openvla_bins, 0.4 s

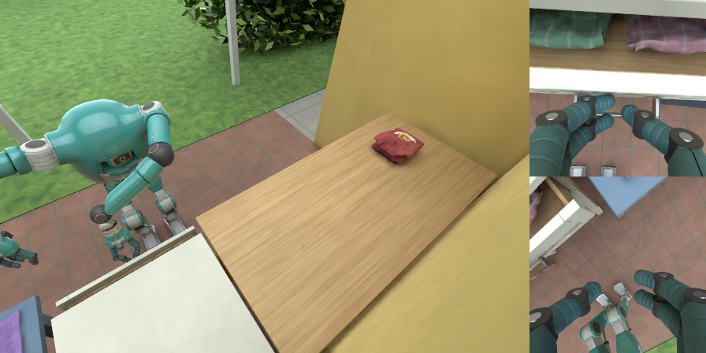R -815 291 848, -1 65 76, -100 1 -3, 33, tips 0 -26 146, 12 25 146, -12 25 147. L -547 334 1022, 21 84 50, -81 43 -40, 6, tips 0 12 145, 12 -11 146, -12 -11 146. Base. Camera 1763, 2 -65 -76

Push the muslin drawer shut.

128 128 128 128 128 128 68 128 128 128 128 128 128 128 128 128 133 132 124 127 129 128 11 128 128 128 128 128 128 128 128 128 128 128 128
